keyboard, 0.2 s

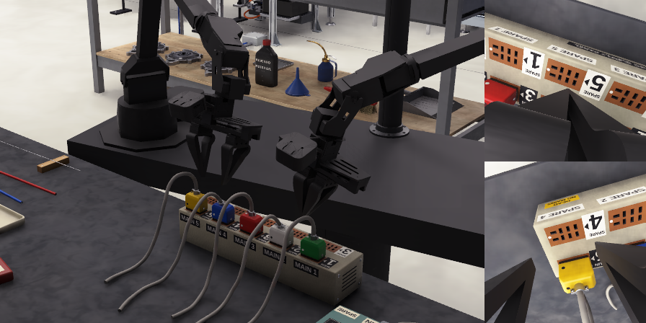R -53 568 1248, -16 97 -20, 76 -1 -65, 47. L 93 577 1119, -29 96 -1, 74 21 -64, 0. Camera 678, 0 40 92, 100 1 0

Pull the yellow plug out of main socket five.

R> a9 f12 s14 L> a3 f11 s6 q1
